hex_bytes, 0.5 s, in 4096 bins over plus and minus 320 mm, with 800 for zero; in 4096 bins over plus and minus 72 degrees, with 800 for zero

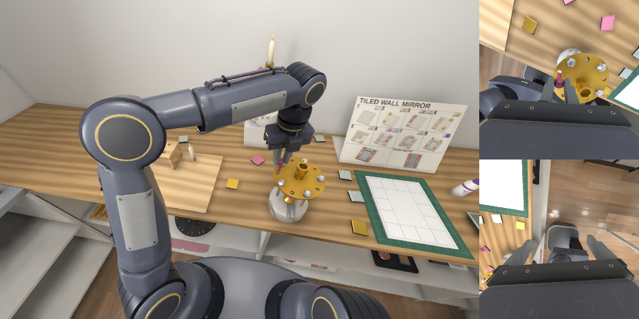R 499 312 -1, 0 100 0, 7 0 -100, 110. L 121 386 335, 0 100 0, 98 0 21, 19. Base. Head 8 49. Camera 1504, 0 75 66, 100 0 0

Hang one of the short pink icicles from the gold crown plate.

8008008008008008000008027FC82E800800800DE2800800800800800
